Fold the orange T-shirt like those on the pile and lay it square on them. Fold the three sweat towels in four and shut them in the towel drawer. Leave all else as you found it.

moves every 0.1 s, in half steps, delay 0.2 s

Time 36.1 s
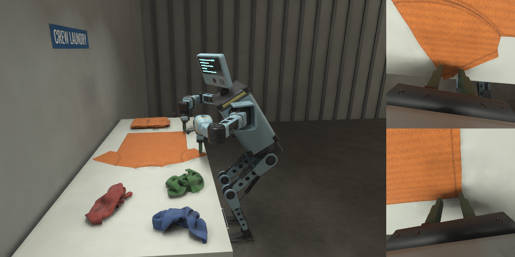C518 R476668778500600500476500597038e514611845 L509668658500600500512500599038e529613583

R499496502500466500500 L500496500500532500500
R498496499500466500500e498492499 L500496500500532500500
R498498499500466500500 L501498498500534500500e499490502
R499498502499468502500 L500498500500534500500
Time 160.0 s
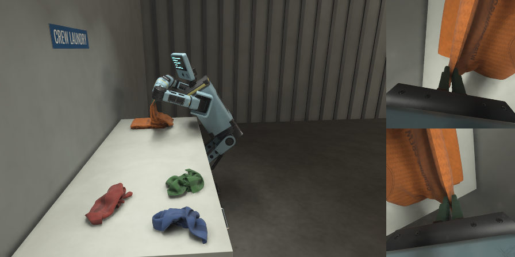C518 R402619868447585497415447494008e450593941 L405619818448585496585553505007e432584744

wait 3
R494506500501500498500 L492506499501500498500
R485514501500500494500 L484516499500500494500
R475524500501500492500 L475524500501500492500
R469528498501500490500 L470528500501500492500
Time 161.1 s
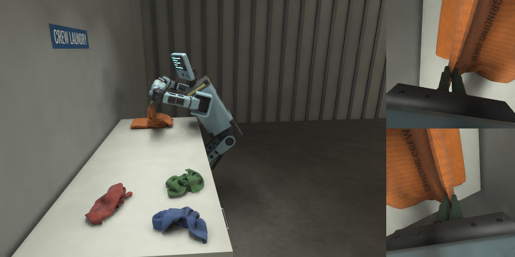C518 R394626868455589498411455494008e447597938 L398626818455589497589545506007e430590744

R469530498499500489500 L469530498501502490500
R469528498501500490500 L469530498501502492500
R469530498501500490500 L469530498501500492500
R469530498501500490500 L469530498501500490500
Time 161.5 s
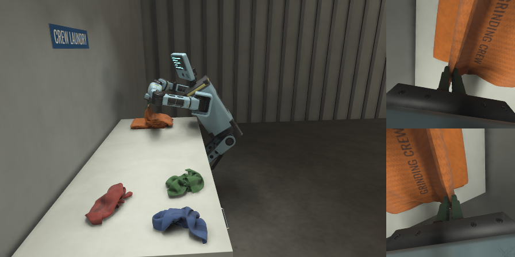C518 R387633867462592497408462494008e444600934 L391633817462593498592538506007e429595745

R468530500501500490500 L469532498501500490500
R469532498501500490500 L469530498501500490500
R469530498501500490500 L469530498499500489500
R469530498501500492500e486506474 L471530499499500489500
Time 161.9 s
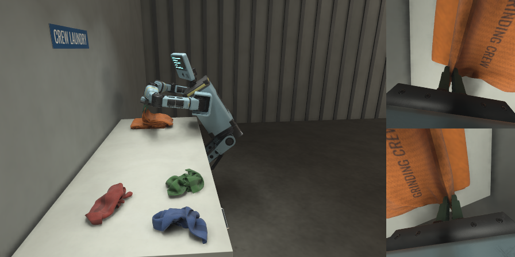C518 R381640867470595498405470494008e440603929 L384640817469595498595531506007e428599747

R471530499501500492500e489506477 L471532499501498490500e497508514
R471530499501500490500e486510472 L469532498501498490500e499510516
R469530498501500490500e486512468 L469528498501500492500
R469532498501500492500e486512468 L469532498501500492500
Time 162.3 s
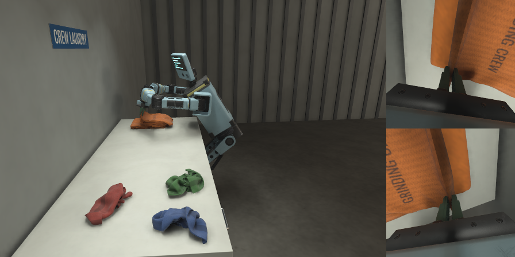C518 R374647867477597499403477494008e437605923 L377647817477597499597523507007e427602752

R469532498501500492500 L471532499501500490500
R469530498501500490500 L472530497501500490500
R469530498501500490500 L471530499501500492500
R471530499501500492500 L471530499499500491500
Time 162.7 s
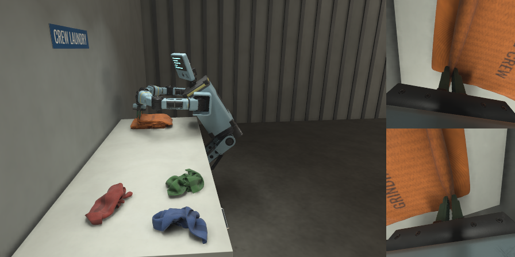C518 R367654866484599499401484493008e434608915 L370654816485599499599515506007e426606757

R477524499500500494500 L477524499500500494500
R485516499501500496500 L485516499499500496500
R492508499 L492508497
hold
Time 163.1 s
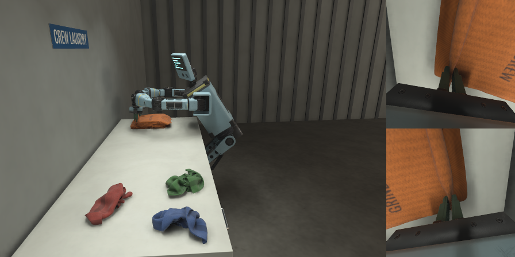C518 R362660866491600499401491493008e432610906 L365659816491600500599509507008e426609764

L498504499
hold
hold
R497498501 L498498499
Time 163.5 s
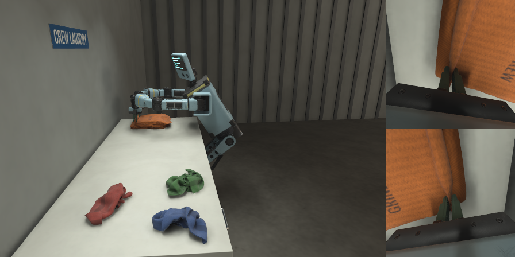C518 R361660866491600500401491493008e432610906 L364660816491600499599509506008e426609765

R497496501500500500522 L498496499500500500522
R498496499 L498496499
R498498499
hold
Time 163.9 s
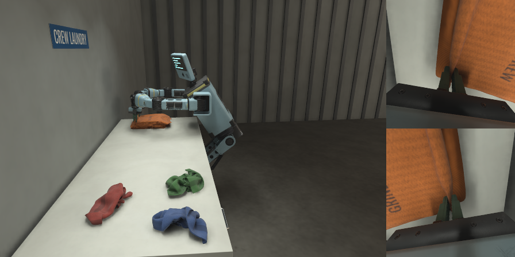C518 R361659866491600500401491493016e431609906 L364659816491600499599509506017e426609765

R498498499 L497498501
R490500499498500506500 L489498501500500506500
R482500498498500512500 L481500500500500513500
R473502497499500515500 L473502497499500515500
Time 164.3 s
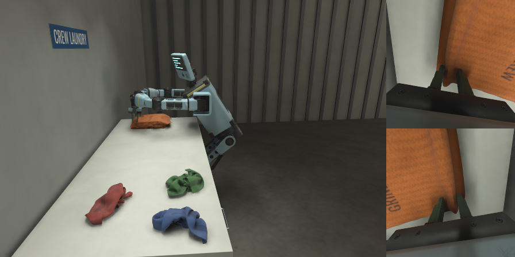C518 R360659866490600499401490493030e431609906 L363659816490600499599510506030e426609765

R467502497499500516500 L467502497499500516500
R463502498498500518500 L465502499498500518500
R465500499498500518500 L465502499500500519500
R470498496500500519500 L466498499500500519500
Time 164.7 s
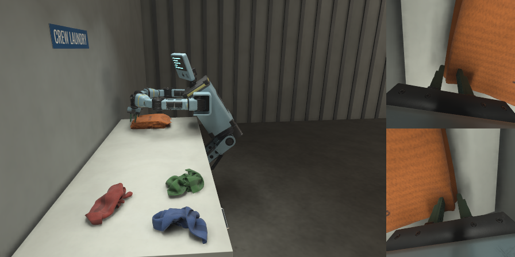C518 R354660865479598498402479494030e431610905 L357659815479598498597521506030e426609765

R472490497500500519500 L472490497499500516500
R480474497499500515500e502484507 L481474500499500515500e499482496
R489462501499500510500 L489464501501500511500e501476492
R496472501 L496472501500500506500
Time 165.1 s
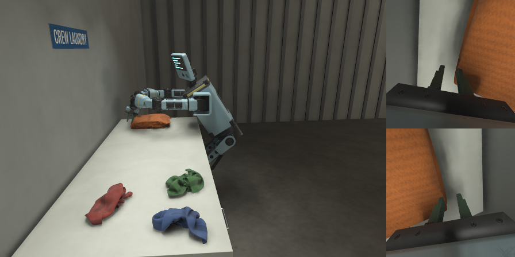C518 R347658865466594498406466494030e432609906 L350658815466594498594534506030e426608764

hold
hold
hold
hold
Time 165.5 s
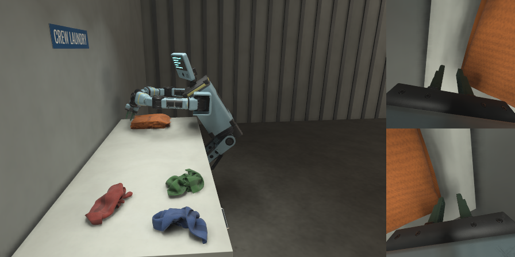C518 R346653865463593498407463494030e432607907 L349653815462593498592538506030e426606764

hold
hold
L502500501
hold
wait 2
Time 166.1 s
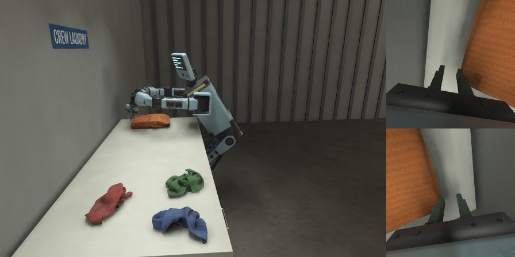C518 R346653865463593498407463494030e432607907 L350653815463593498592538506030e426606763

R508482503 L509482499
R520462505501500498500 L520462496501500498500
R533442507499500496500 L533442496501500496500
R544434508500500494500 L544434496500500494500
R551434511500500494500 L552434497501500492500
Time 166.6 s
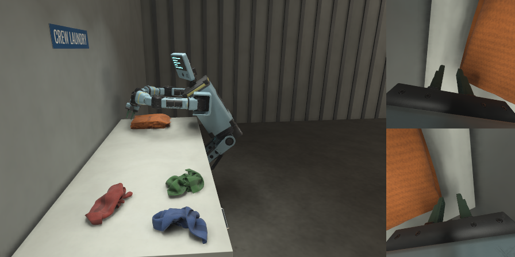C518 R349648865464593498407464494030e433604910 L353648815463593498593537506030e426602760

R557438511501500492500 L558436498501500492500
R561440512501500490500 L562440498499500491500
R566444512501500490500e517466531 L566444497499500489500e510462478
R568448511501500490500e519468532 L568446498501500490500e510464478
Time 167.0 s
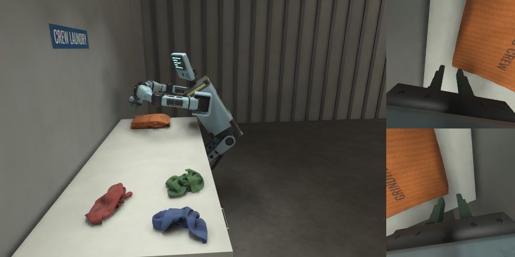C518 R361633868469595498405469494030e436597918 L365633814468595498595532506030e428595754

R572450512501500490500e519472532 L571448497501500490500e509472480
R574454512501500490500e521476532 L575454498501500490500e509476480
R576458511499500489500 L577458499501500490500e512474479
R579462510499500489500 L578460499499500489500e515464480
